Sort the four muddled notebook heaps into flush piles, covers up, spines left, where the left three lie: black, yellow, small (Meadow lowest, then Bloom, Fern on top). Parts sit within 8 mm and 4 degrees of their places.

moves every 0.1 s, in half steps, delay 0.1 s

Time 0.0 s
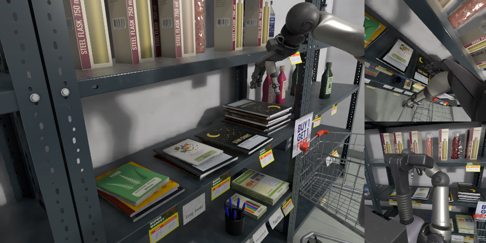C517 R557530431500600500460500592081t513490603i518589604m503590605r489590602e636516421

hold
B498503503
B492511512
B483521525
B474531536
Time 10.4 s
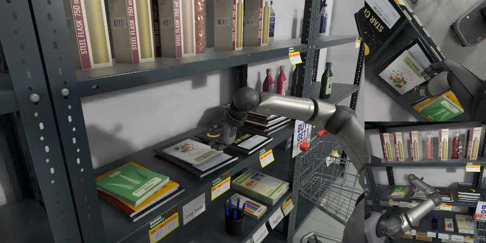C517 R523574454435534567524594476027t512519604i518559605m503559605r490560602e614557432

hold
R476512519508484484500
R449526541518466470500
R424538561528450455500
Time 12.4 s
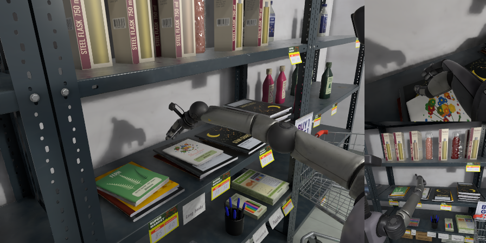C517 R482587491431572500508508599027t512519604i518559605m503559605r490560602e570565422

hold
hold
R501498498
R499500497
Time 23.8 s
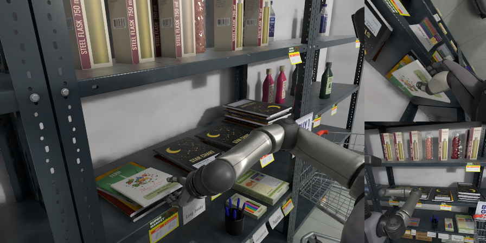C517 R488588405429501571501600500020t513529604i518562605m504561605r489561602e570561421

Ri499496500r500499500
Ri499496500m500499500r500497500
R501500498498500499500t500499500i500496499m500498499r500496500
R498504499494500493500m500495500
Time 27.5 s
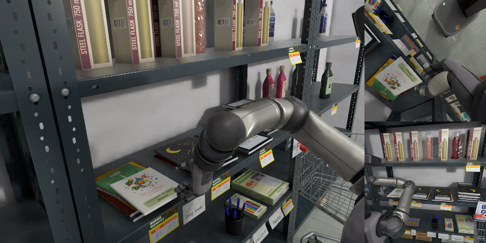C517 R497570383433534566524594476027t513520604i518559605m504559605r489560602e567543410

B510479500
B515468500
B520459500
B523451499
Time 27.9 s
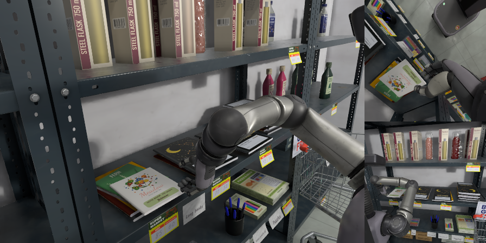C517 R499570390433534566524594476027t513520604i518559605m504559605r489560602e570543418

B526445499
B528441499
B529439500
B529440500
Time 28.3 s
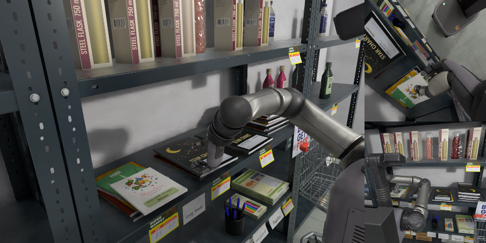C517 R508570414434534566524594476027t513520604i518559605m504559605r489560602e579543441

B527443500
B525447499
B522454499
B518462500
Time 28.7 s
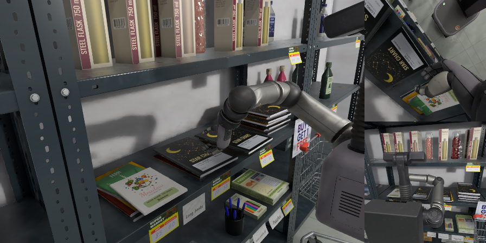C517 R517570440434534566524594476027t513520604i518559605m504559605r489560602e588543467

B513472500
B508483500
B504493500
hold
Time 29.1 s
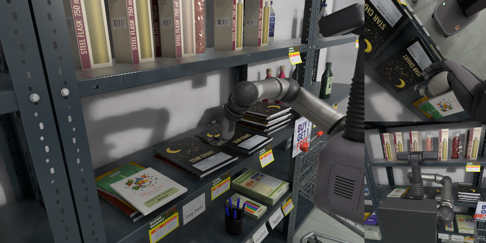C517 R522570454434534566524594475027t513520604i518559605m504559605r489560602e592543480

hold
hold
hold
hold
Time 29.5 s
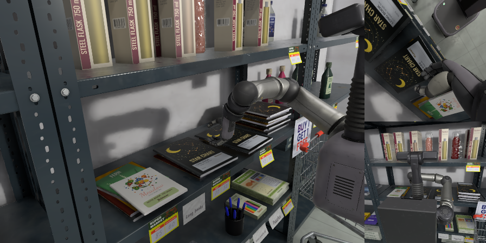C517 R522570453434534566524594476027t513520604i518559605m504559605r489560602e592543481

hold
R526496521
R556494544e564484539
R586492573e599486561
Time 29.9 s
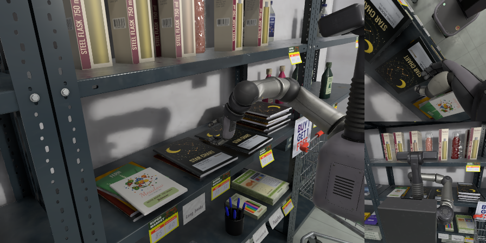C517 R524570455434534566524594476027t513520604i518559605m504559605r489560602e593543481

R606490589e622498569
R622490601e640520576
R635488613e661538571
R647488621
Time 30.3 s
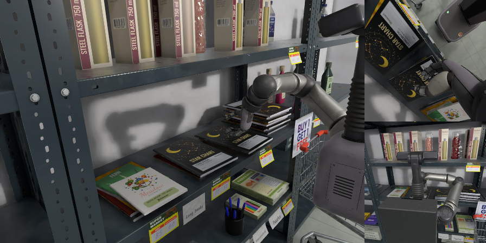C517 R542568470433534566524594476027t513520604i518559605m504559605r489560602e613543493

R655488628
R658486632
R660486632
R660486632
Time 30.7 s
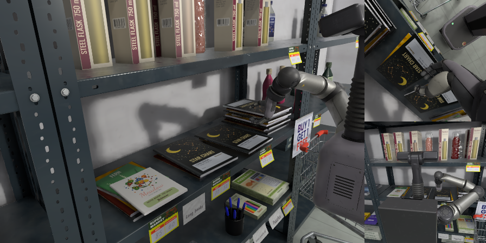C517 R569566492433534566524594476027t513520604i518559605m504559605r489560602e646553500

R656486631
R650486624
R639486618
R626488607
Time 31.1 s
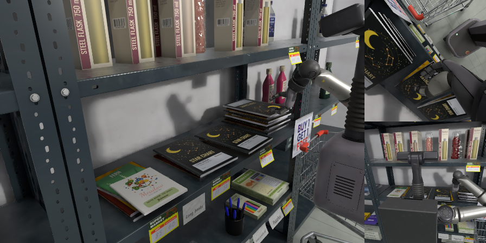C517 R596564514433534566524594476027t513520604i518559605m504559605r489560602e674567492

R614490596
R595492578
R573494562
R544496538
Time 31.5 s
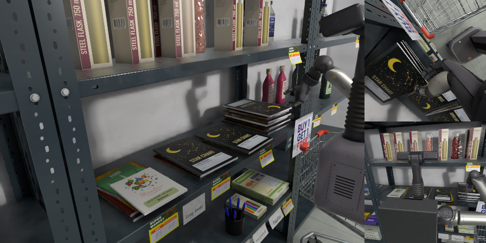C517 R615563530433534566524594476027t513520604i518559605m504559605r489560602e684575484

hold
hold
R498498499500500500500
R498498499
hold
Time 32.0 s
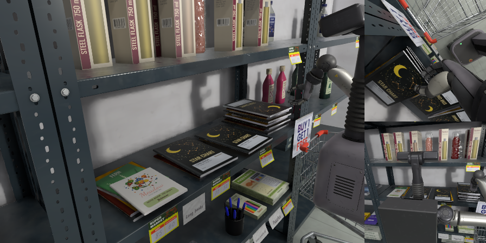C517 R619562534433534566524594476027t513520604i518559605m504559605r489560602e686576483

R498500499503498499500
R495506502512486490500
R493514506525472479500
R492522510539458470500
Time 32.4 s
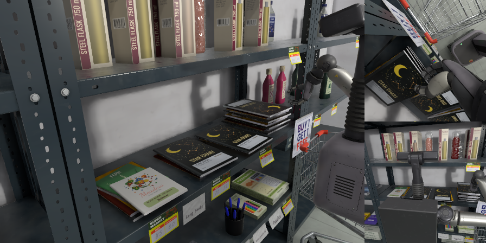C517 R619562534432534565526594478027t513520604i518559605m504559605r489560602e686576483

R491526512551450466500
R488526515558444464500
R485520516560442465500
R479510522560442465500
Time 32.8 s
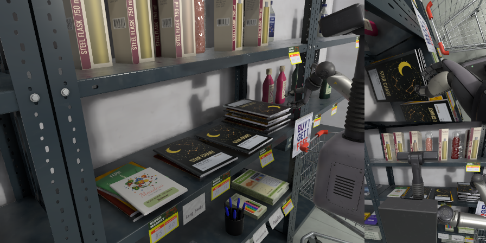C517 R618567536422532554545588513027t513520604i518559605m504559605r489560602e688580479

R472504528560442465500
R465500536561440463500
R458498544562438461500
R449496551561438463500
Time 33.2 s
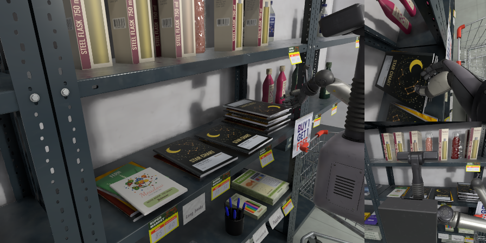C517 R613568540413533536549565558027t513520604i518559605m504559605r489560602e690582477

R442496557556440465500
R436496562548448469500
R430498566538458472500
R416498577527468474500
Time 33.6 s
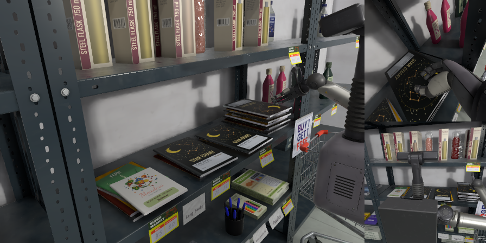C517 R604568549412544517533531589027t513520604i518559605m504559605r489560602e687580481

R399498592517476472500
R376498614511482470500
R361500625509488469500e333430587
R365502620506490472500
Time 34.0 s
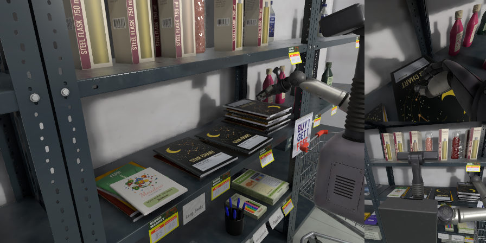C517 R589568564418556509520515597027t513520604i518559605m504559605r489560602e674570493

R380504604505492476500
R401502589503494482500
R420502570503498486500
R435504555502498490500
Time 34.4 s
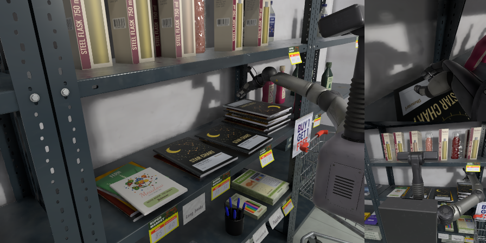C517 R570570582426567506516509598027t513520604i518560605m504559605r489560602e643561503

R458504531503500493500
R478502513501500496500
hold
hold
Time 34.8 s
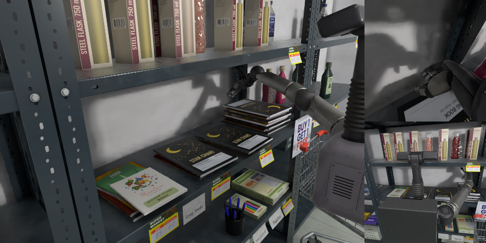C517 R560571592431572505515507599027t513520604i518560605m504559605r489560602e622559502

hold
R500508496
R501518496
R503526497
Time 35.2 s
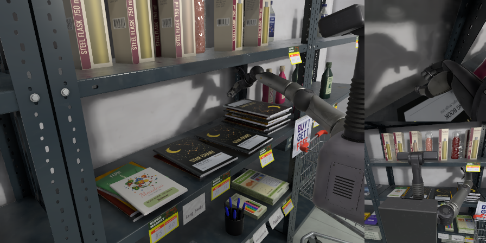C517 R560571592431572506515507599027t513520604i518559605m504559605r489560602e621559502

R502526494
R509518486
R518508475
R534500461
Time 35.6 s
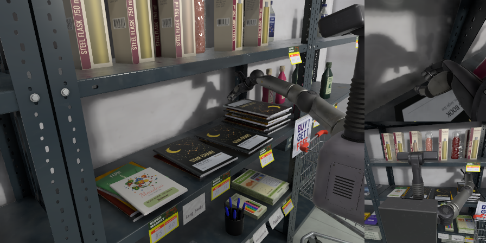C517 R560576591431572506516507599027t513520604i518559605m504559605r489560602e626562503

R540498451
R540498451r500499500
R533498459
R519496473
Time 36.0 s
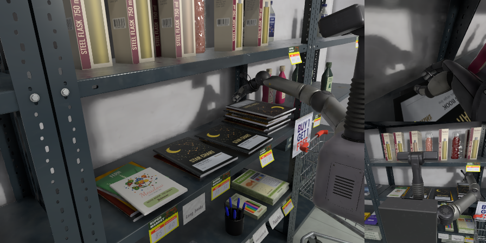C517 R566576586431572506516507599027t513520604i518559605m504559605r490560602e642562503

R509494486
R502476494r500499500
R500456494
R508454478499502504500
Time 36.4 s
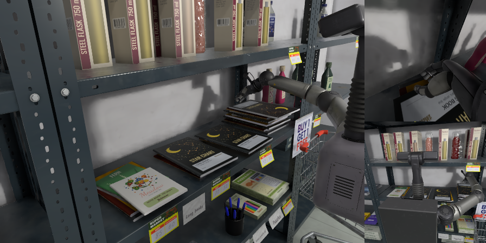C517 R569575582431572506516507598027t513520604i518559605m504559605r490560602e646562503

R523468455499504508500
R547482421498508516500
R566490388498510523500
R578492360496514528500
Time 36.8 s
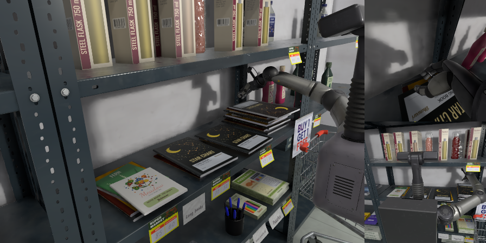C517 R572569576428569507518508598027t513520604i518559605m504559605r490559602e653562501

R583494347495518530500
R579496352493520529500
R572498365491522529500
R560500386485532529500
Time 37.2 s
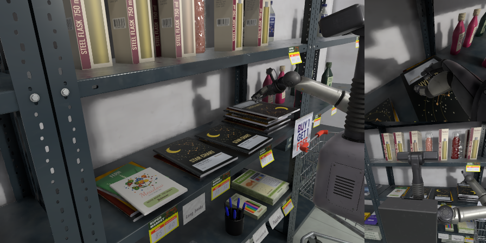C517 R585568552418556514526514596027t513520604i518559605m504559605r490559602e676571491

R548502405476544530500
R540502417467564532500
R533502425458580538500
R529502430452592544500
